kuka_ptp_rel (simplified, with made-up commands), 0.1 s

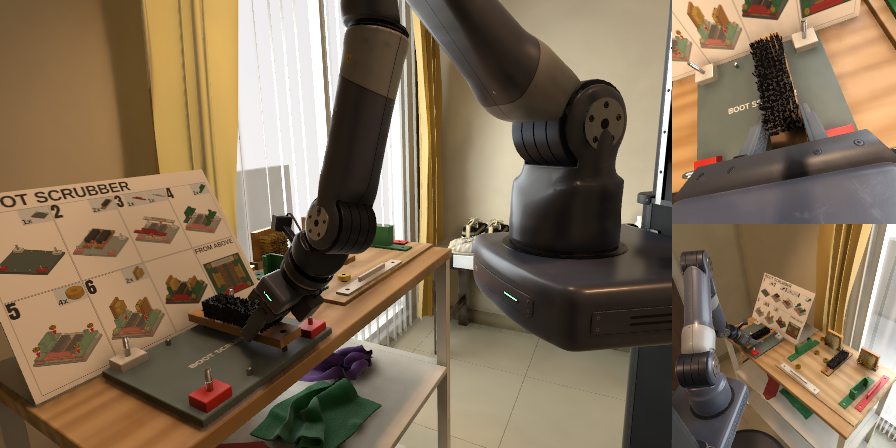R joints -15 55 109 -112 35 -21, 513 -5 46, 54 -41 -73, -60 -80 1, 45. Torso joints 536. Base. Camera 417 587 314, -4 -98 -20, -100 5 -6

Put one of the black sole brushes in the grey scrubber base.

PTP_REL {A1 0.00, A2 0.46, A3 -0.15, A4 -0.41, A5 0.12, A6 0.50}
GRIP(35.2)
